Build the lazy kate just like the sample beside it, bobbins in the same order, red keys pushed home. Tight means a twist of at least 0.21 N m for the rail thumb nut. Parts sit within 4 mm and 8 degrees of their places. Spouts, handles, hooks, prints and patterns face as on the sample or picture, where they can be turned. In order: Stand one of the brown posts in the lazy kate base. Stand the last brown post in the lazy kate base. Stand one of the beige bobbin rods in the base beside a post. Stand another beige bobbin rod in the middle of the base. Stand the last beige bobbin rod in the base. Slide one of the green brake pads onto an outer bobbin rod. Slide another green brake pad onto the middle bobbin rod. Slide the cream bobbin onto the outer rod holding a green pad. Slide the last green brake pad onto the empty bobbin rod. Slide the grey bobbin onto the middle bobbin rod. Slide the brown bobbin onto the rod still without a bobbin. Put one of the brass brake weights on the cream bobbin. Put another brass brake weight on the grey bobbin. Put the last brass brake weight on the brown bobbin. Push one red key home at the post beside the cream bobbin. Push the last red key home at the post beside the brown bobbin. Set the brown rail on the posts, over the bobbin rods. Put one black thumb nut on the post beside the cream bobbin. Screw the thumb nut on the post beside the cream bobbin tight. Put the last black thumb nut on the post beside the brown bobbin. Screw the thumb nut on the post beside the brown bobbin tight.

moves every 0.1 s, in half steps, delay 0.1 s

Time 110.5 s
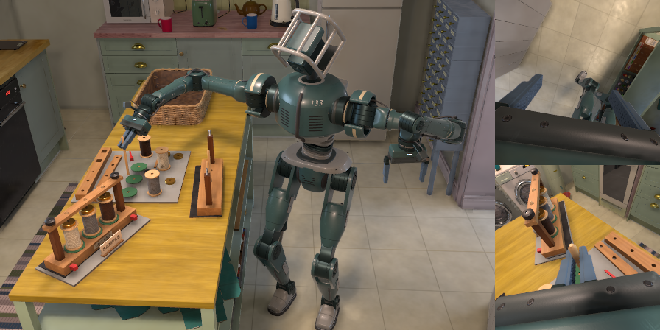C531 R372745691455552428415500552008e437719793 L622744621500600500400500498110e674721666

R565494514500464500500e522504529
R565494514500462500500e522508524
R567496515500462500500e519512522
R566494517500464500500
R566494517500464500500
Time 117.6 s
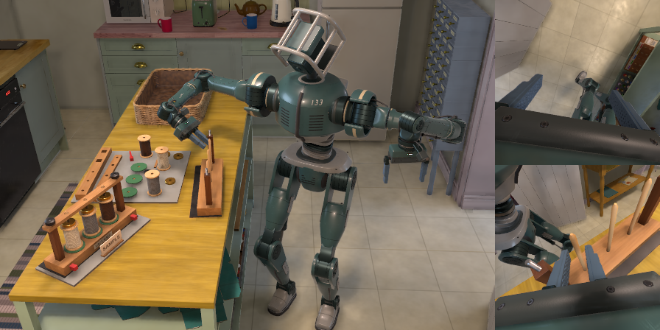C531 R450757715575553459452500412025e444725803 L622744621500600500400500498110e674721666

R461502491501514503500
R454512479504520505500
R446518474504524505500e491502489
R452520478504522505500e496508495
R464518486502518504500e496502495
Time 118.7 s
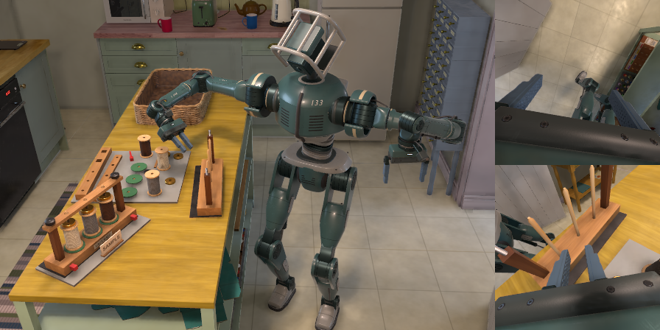C531 R432760710561557446434500425025e442724801 L622744621500600500400500498110e674721666

B477490500
B464485499
B458482499
B460483499
B470487500
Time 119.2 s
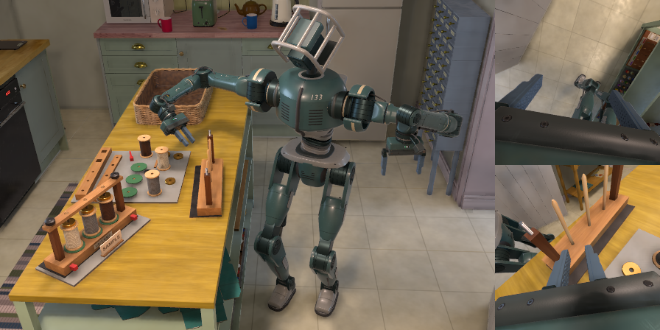C531 R434760728561557445434500425025e444724821 L624744639500600500400500498110e675721685

B485494500
hold
hold
hold
hold
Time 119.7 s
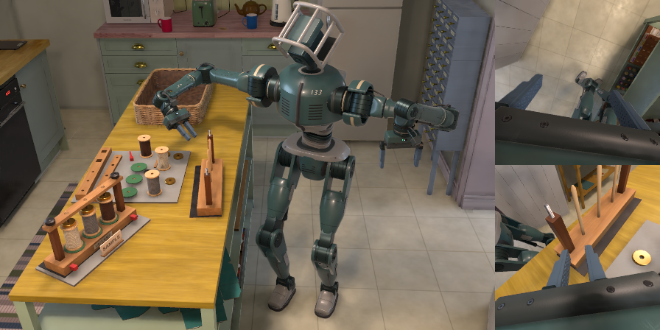C531 R434760734561557445434500425025e445724825 L624744644500600500400500499110e676721689

hold
hold
R479500491502504501500
R455498485502508501500
R441496478503516502500
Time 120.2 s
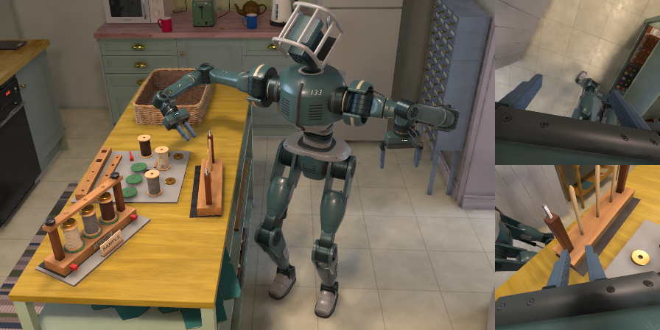C531 R431760733560558444432500427025e443724823 L624744645500600500400500499110e676721689

R433494475505524503500
R427494473506528506500
R421494472506532506540
R420496469507534504540
R419500470507534504540
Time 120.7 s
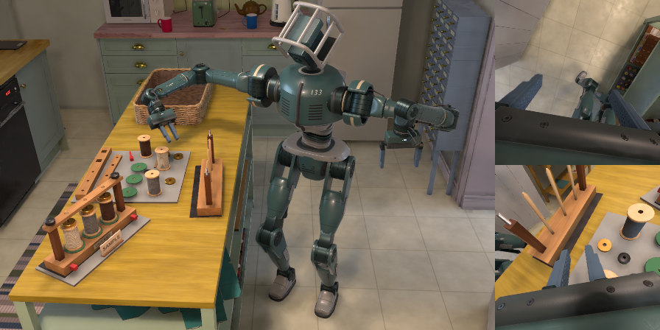C531 R411758726543562435416500446030e438722816 L624744645500600500400500499110e676721689

R418504472507532504540
R418510472508532506539
R422520473509534504500
R426530475508534503500
R431542478508532503500
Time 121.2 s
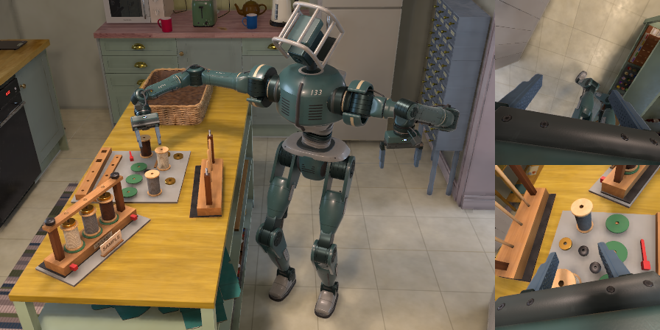C531 R391760719521568430404500471070e434720808 L624744645500600500400500499110e676721689

R438552481508532503500
R452558485508530503500
R467560492507528500500
R481550497506522499500
R491536499504514501500
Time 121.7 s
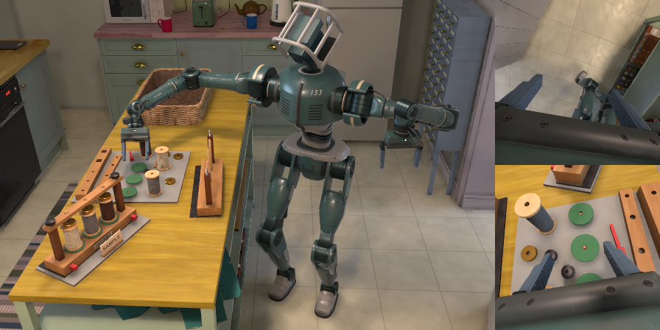C531 R376774714500573432400500500082e431720801 L624744645500600500400500499110e676721689

R498518499502508501500
R500506500
hold
hold
R499514490502500501500
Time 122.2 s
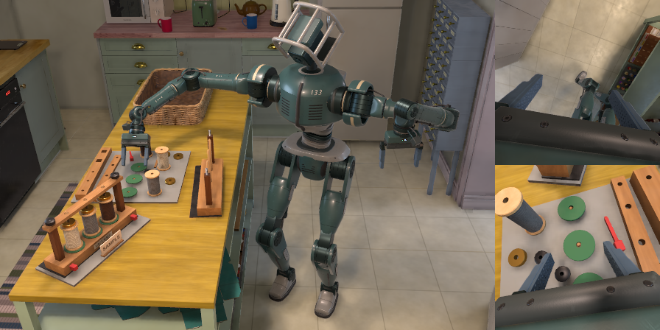C531 R374779714495574433400500507082e431721800 L624744645500600500400500499110e676721689

R497530479
R497540472e489502466
R495540471e491502463
R496532473
R499526480
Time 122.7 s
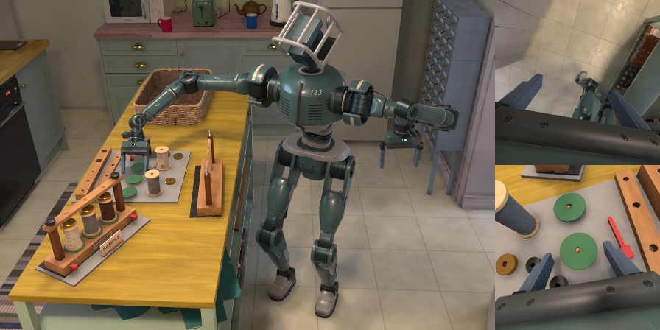C531 R373787708495575434400499507082e429722793 L624744645500600500400500499110e676721689

R499512490
hold
hold
hold
R500500500500500500467
hold
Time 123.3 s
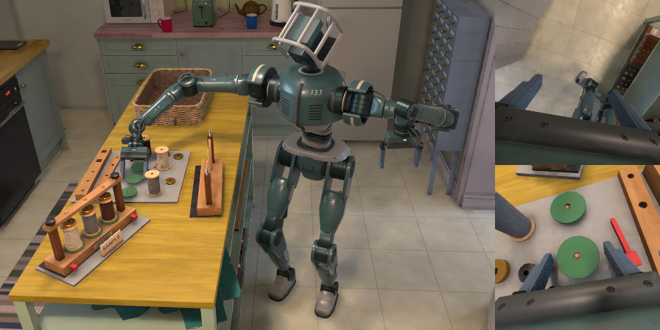C531 R373790706495575434400499507082e428723790 L624744645500600500400500499110e676721689

hold
hold
hold
hold
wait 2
R501476498
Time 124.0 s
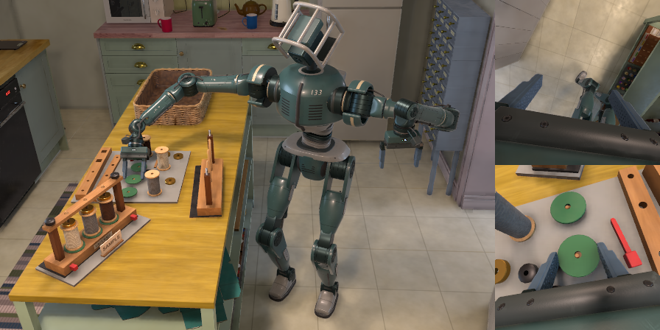C531 R373790706495575434400499507063e428723790 L624744645500600500400500499110e676721689

R504448498500498500500
R515428495500488500500
R528422490500478500500
R542424480500470500500
R554428476500464500500
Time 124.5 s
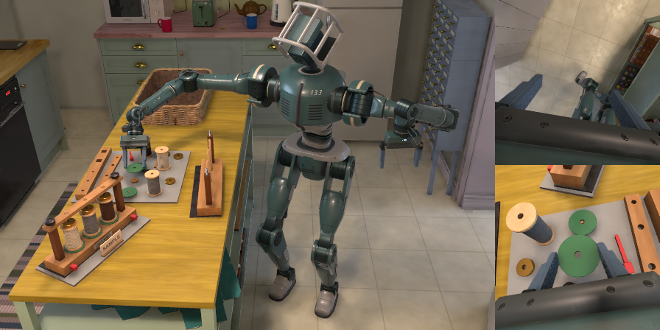C531 R378774704502575434400499496063e429720793 L624744645500600500400500499110e676721689

R566434472499462497500
R573442469499462497500
R577450467500462500500e498482482
R578456465500464500500
R581460465500464500500
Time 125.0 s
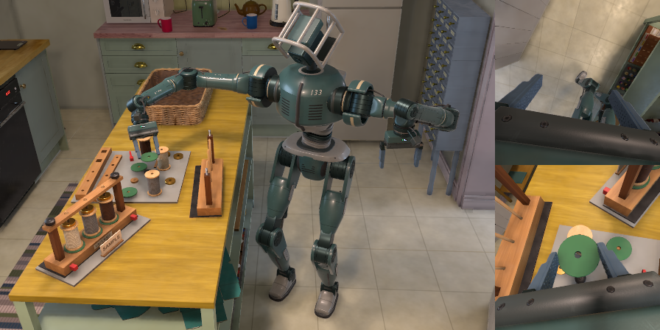C531 R397758696526575439408500461063e428716790 L624744645500600500400500499110e676721689

R584464464500464500500
R585470465501464498500
R585472465499462497500
R585474465498462499500e499482458
R584476467500464500500
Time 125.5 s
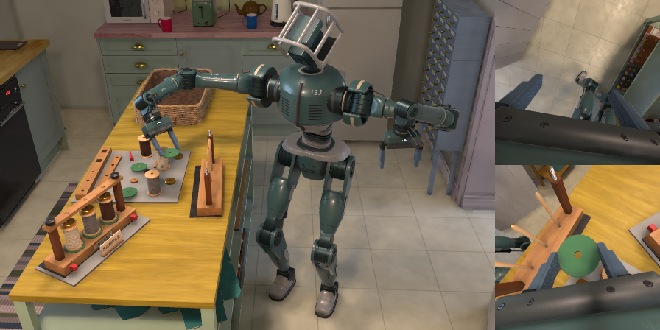C531 R421749686546575452427500431063e427713781 L624744645500600500400500499110e676721689

R580480469500466500500
R572484471500470500500
R556490477500476500500
R540496483498482499500
R522500493
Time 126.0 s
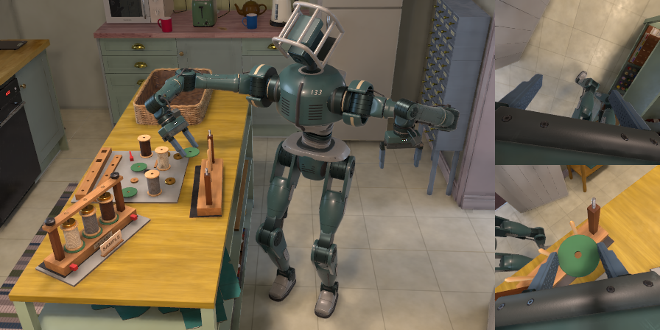C531 R440744678557575466450500414063e428709770 L624744645500600500400500499110e676721689

R507500497501498498500
hold
R500500500500500500500
hold
R501500498
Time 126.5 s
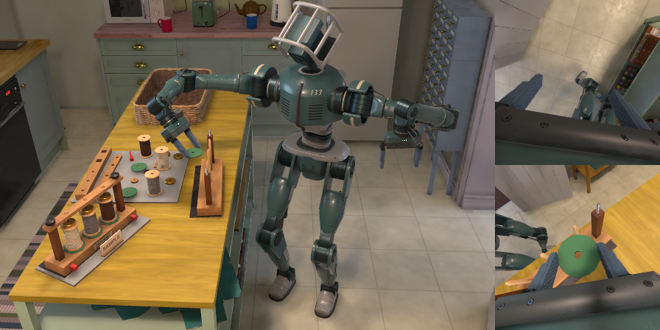C531 R442744677558575468452500413063e428709768 L624744645500600500400500499110e676721689

R519500489
R539500478
R550500471499500502500e504490483
R553502470e504490479
R540510479e503496485
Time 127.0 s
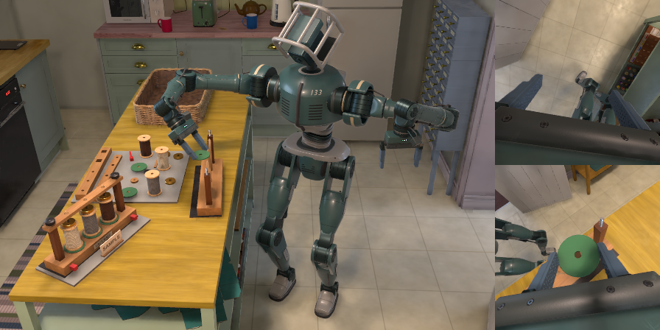C531 R451744672558575468452499412063e428708765 L624744645500600500400500499110e676721689

R522518488
R509522494
R501522498
R500530500
R499540502
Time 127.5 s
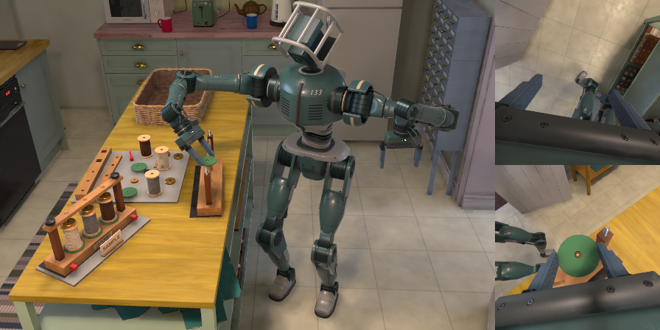C531 R455751670558575467452499412063e429710763 L624744645500600500400500499110e676721689

R499556502
R499572502
R500580500
R500582500
R499580502e501524491
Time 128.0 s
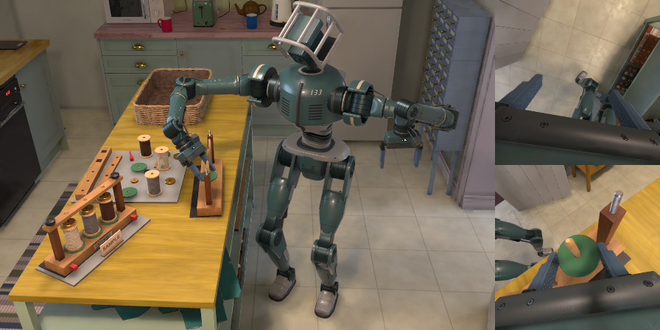C531 R455768670558575467452499412063e428715762 L624744645500600500400500499110e676721689

R499574502
R500556500
R500538500500500500512
R500518500
R500506500
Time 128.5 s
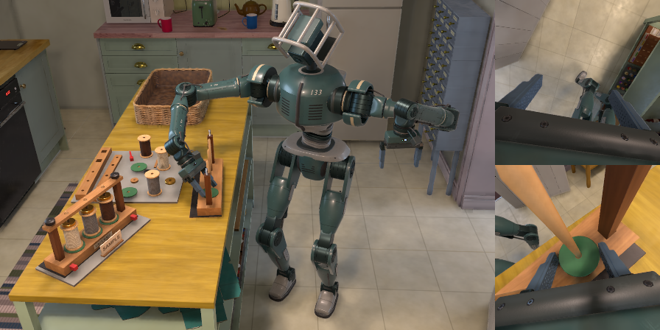C531 R455784670558575467452499412071e428722760 L624744645500600500400500499110e676721689

hold
hold
hold
hold
hold
R485480509
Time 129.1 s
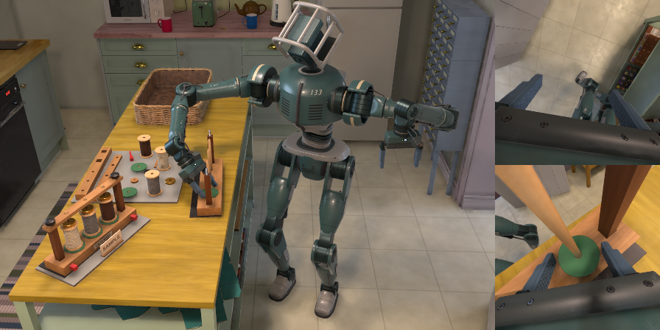C531 R455784670558575467452499412075e428722760 L624744645500600500400500499110e676721689

R469460518
R462452521
R463452519
R467456514500502500500
R470460513500504500500
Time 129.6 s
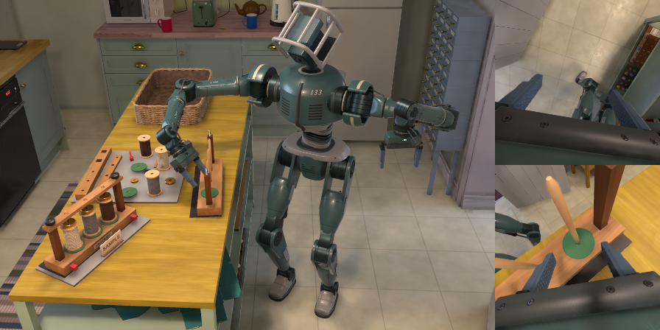C531 R446773675558575467451499413075e427719765 L624744645500600500400500499110e676721689

R456460516500512500500
R439460520500522500500
R426464525500530500500e499482542
R418472530500534500500
R413478531500536500500
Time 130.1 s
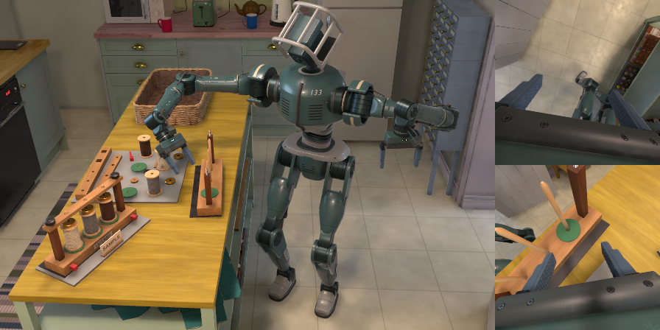C531 R428762681549575455433499426075e427715776 L624744645500600500400500499110e676721689

R409482533500536500506
R409486533500536500500
R409490533500538500500
R409496533500538500500
R406504534502536501500
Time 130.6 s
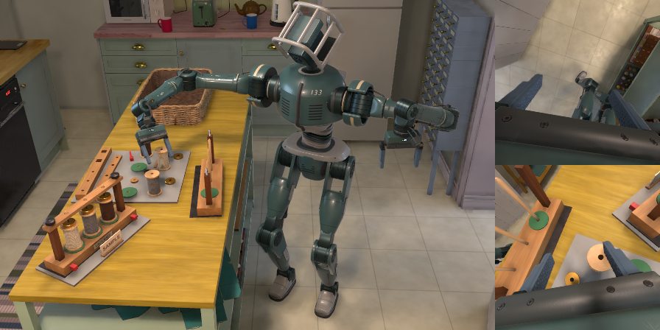C531 R405758690532574441413499451081e427715785 L624744645500600500400500499110e676721689

R405514531502536501500
R409524526500536500500
R415538516500536500500
R426552504500536500500e497506479
R447562486499534502500
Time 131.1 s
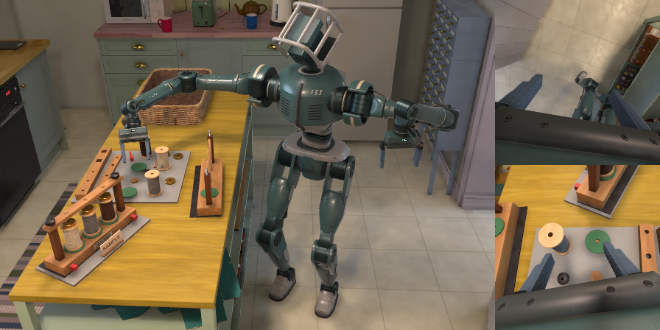C531 R380765697511575434401500484081e427718786 L624744645500600500400500499110e676721689

R465564472501530503500
R482554469502524501500
R490538475500518500500
R497518486500510500500
R501506496
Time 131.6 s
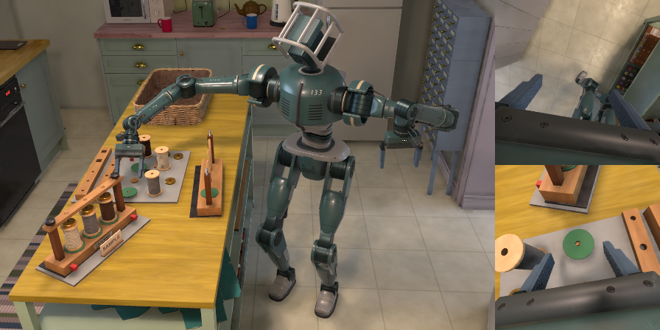C531 R373779690495575434400500507081e427720779 L624744645500600500400500499110e676721689

hold
hold
R500514488
R499528476
R498538470
R498540467497500501500
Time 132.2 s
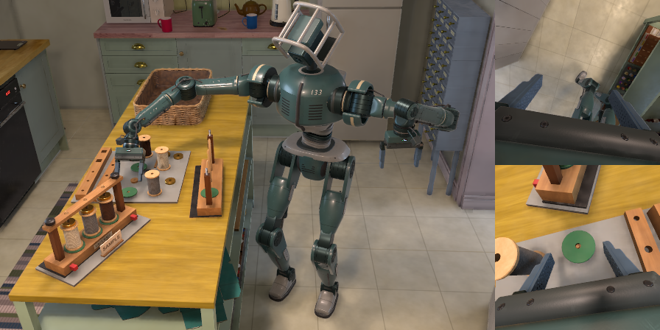C531 R373783687495575434400500507081e427723773 L624744645500600500400500499110e676721689

R499534473
R499524480
R499512490
hold
hold
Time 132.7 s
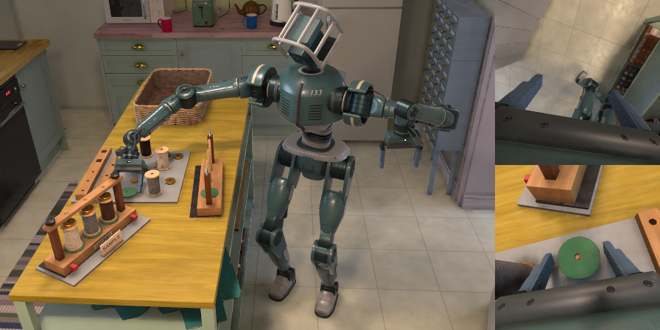C531 R372790681495574433400499507081e428727767 L624744645500600500400500499110e676721689

hold
R500500500502500501468
hold
R500500500500500500500
hold
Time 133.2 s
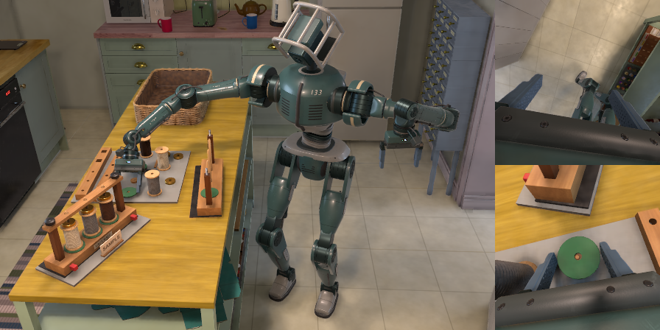C531 R372790681494574433400499507066e428727767 L624744645500600500400500499110e676721689

hold
hold
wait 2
R500474500
R501446498500496500500
R509424501500486500500
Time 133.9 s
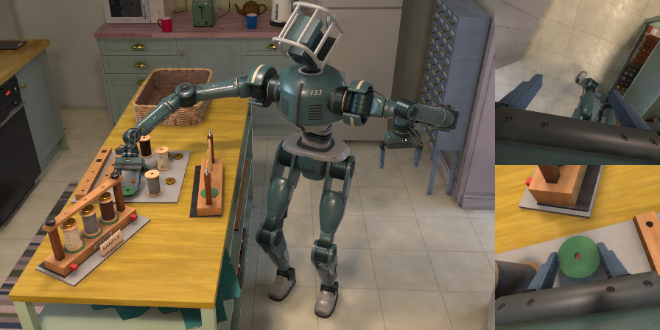C531 R373785681495574433400499506063e427724769 L624744645500600500400500499110e676721689

R517414504500478500500
R527408506501470498500
R539412506501464498500e502464501
R551416510498462499500
R561424514498462499500
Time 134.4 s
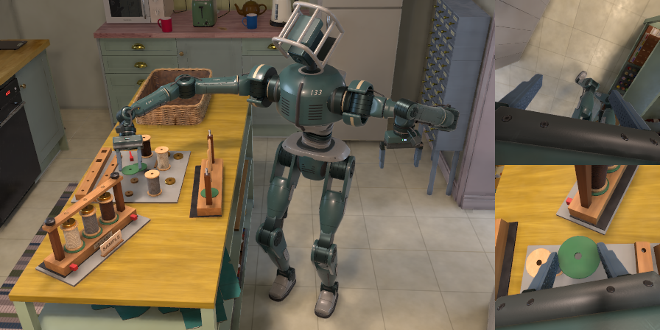C531 R380763683512575434402499481063e427717770 L624744645500600500400500499110e676721689

R570434517500464500500
R579444518501464498500
R587454521501462498500
R591466522500464500500
R596476525500464500500
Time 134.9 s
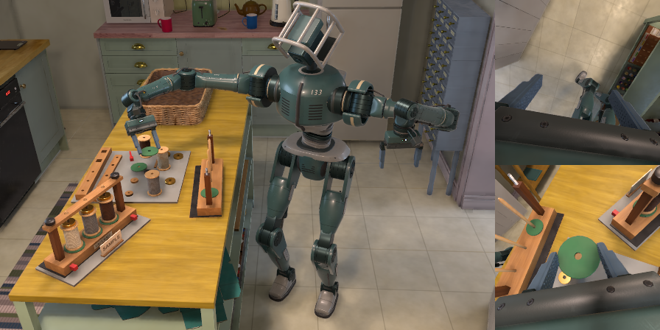C531 R401747688534575443414499448063e427712778 L624744645500600500400500499110e676721689

R598484526499462497500
R599490524499462497500
R596496525501464498500
R592498525501466498500e503496517
R581500522498468499500
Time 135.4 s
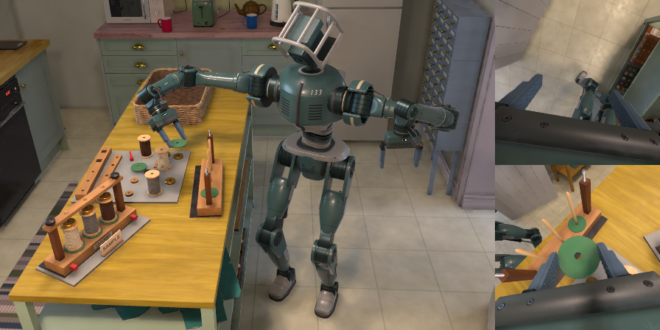C531 R428743695552575458437500422063e428712786 L624744645500600500400500499110e676721689

R563504517500474500500
R544504513501482498500
R524502507
hold
R500500500500500500500
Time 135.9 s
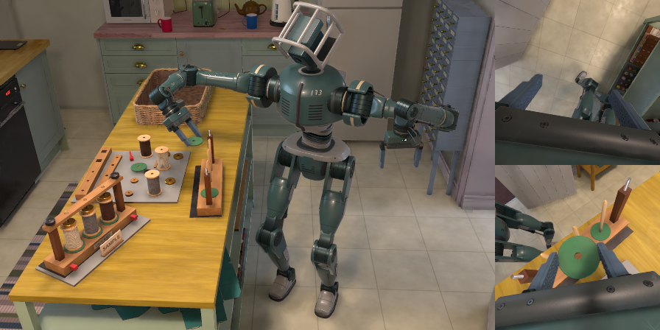C531 R441744699559574468452500412063e428712788 L624744645500600500400500499110e676721689

R498502499
R502502497
R520500487
R541500477
R553500470
R553502470
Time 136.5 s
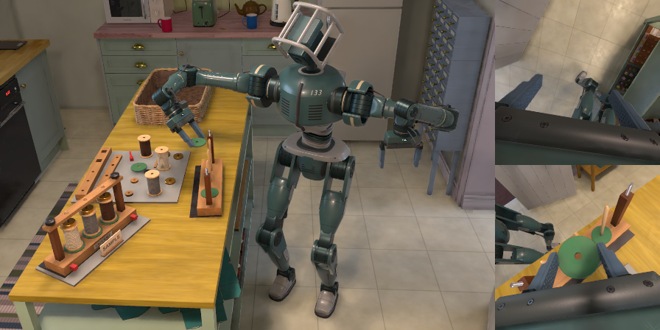C531 R447744695559574468452500412063e428712786 L624744645500600500400500499110e676721689

R540510479
R526518486
R512522493
R501524498
R499530502
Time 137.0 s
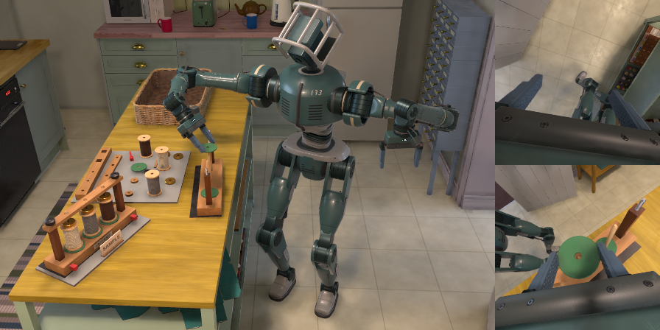C531 R455748690559574468452500412063e427712783 L624744645500600500400500499110e676721689

R499538502
R500554500e499506497
R500572500
R498580499
R497584501
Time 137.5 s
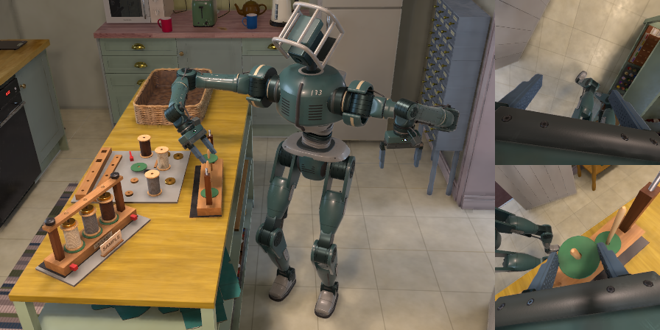C531 R455761691559574468452500412063e427714783 L624744645500600500400500499110e676721689

R499582502
R499574502
R500558500
R500540500500500500512
R500520500
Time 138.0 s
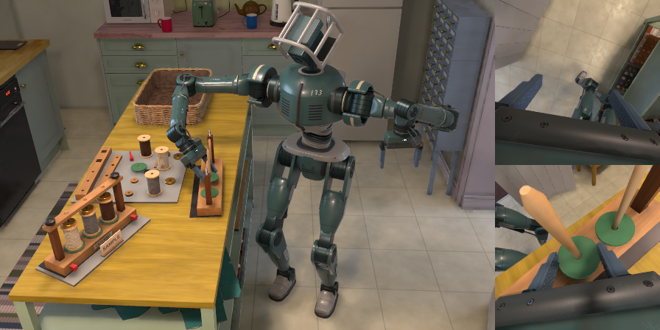C531 R455782691559574468452500412063e427720781 L624744645500600500400500499110e676721689

hold
R500500500
hold
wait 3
R485482509
R469462518
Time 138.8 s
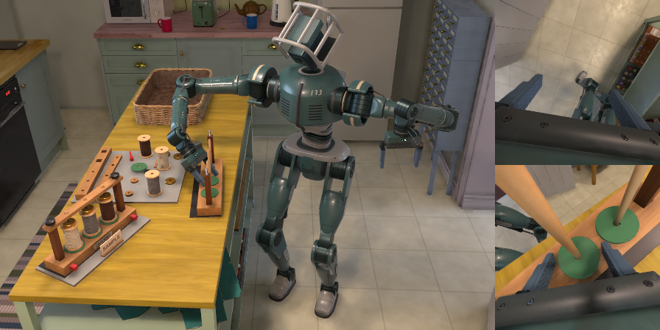C531 R455785691559574468452500412075e427721780 L624744645500600500400500499110e676721689

R462452521e504484527
R461452520e505482522
R457460515500504500500
R455472511502510501500
R448480509502518504500
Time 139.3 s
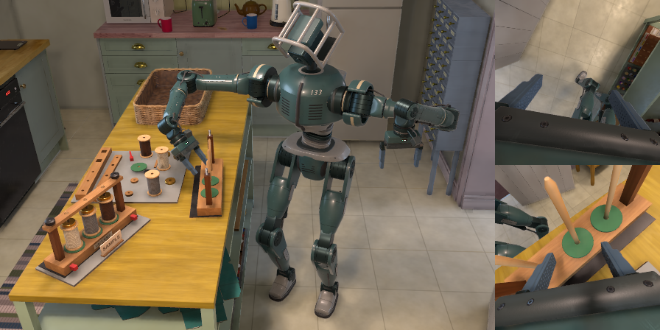C531 R445773696558574467451500413075e427718786 L624744645500600500400500499110e676721689

R445486511502524504500
R440488518502530504500
R439486524504534505497
R440486530506536506500
R442486534507536504500
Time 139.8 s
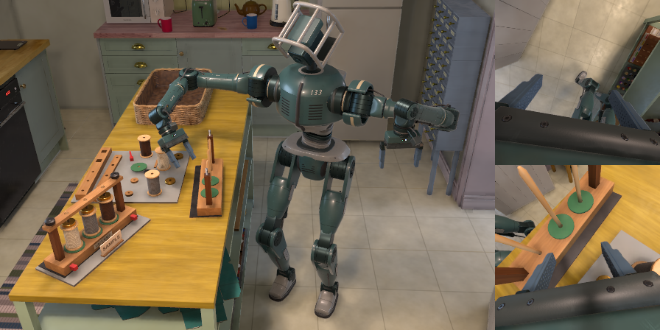C531 R427768701544578455428500430072e430718797 L624744645500600500400500499110e676721689

R445486536505534503500
R446486541505534503500
R450486546507536504500
R455486550507536504500
R459488555508534503500
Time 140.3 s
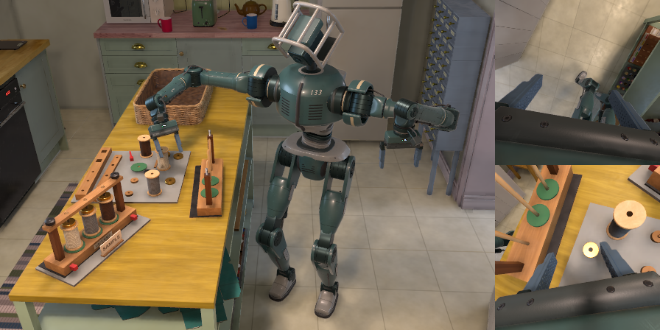C531 R413765711526581448411500455072e433719807 L624744645500600500400500499110e676721689

R463488557506534502500
R466490559506536502500e527516542
R470492559506534502500e527518542
R478494559507532500500e526518536
R485496555507530500500
